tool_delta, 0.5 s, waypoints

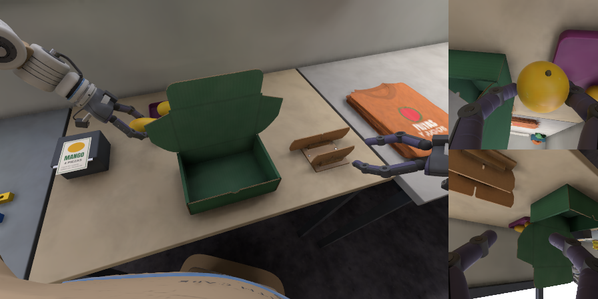R 315 350 258, -60 62 51, -65 0 -76, 63, tips 0 -40 146, 0 40 147. L -221 402 370, 58 81 4, -29 16 94, 48, tips 0 52 148, 0 -12 145. Base. Head 13 52. Camera 525, 0 80 61, 100 0 0

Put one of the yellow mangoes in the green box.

R500500500500500500501t500500500i500501500 L538393478507513487485t500493501i500512494 B500500499 E496500
